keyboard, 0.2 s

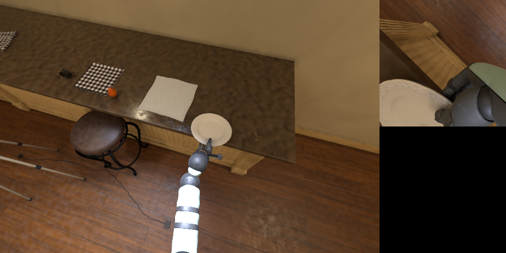R 108 769 329, 25 21 95, 9 97 -24, 0, tips 15 47 122, 22 62 125, 5 61 125, -12 56 121, -31 59 110. Base. Head 9 62. Camera 979, 0 88 47, 100 0 0

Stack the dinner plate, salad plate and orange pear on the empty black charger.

> a4 r30 s16 i2 q1 j1
